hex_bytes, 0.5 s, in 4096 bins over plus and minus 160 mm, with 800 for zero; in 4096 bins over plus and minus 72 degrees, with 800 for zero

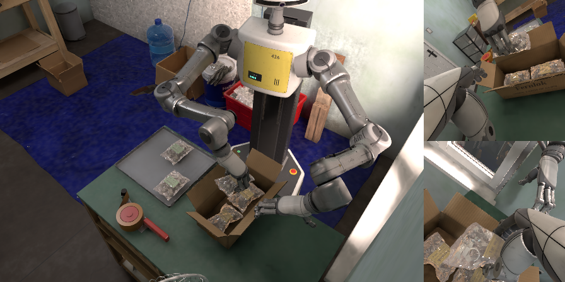R 60 1010 730, -6 100 4, 75 7 -65, 39, tips 14 21 134, 25 77 136, 7 76 135, -12 74 131. L 215 993 562, 0 100 0, 97 0 -26, 104, tips 6 39 115, 25 -143 112, 6 -143 112, -12 -143 108. Base. Camera 2003, -2 73 68, 100 3 0

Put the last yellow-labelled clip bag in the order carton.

7FC83BBCF800800800A6C800800800800800800800800800800800800800800800800800800000800800800800800800800800800800800800800800800
